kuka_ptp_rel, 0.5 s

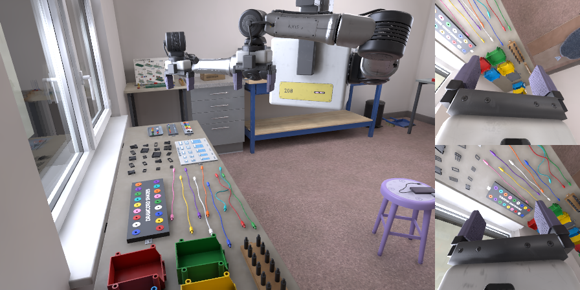R joints -51 86 76 128 103 -111 36, 307 -457 439, 0 0 -100, 0 100 0, 94. L joints 108 7 -85 92 108 -96 87, 443 -74 483, 0 0 -100, 0 100 0, 94. Torso joints 355. Base. Camera 1225 250 634, -80 -47 -37, -49 87 -4

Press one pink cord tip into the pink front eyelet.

R: PTP_REL {A1 5.78, A2 -0.71, A3 -8.61, A4 -1.35, A5 -0.70, A6 0.01, A7 -0.86}
L: PTP_REL {A1 -0.05, A2 0.01, A3 0.00, A4 0.01, A5 -0.05, A6 0.00, A7 -0.01}
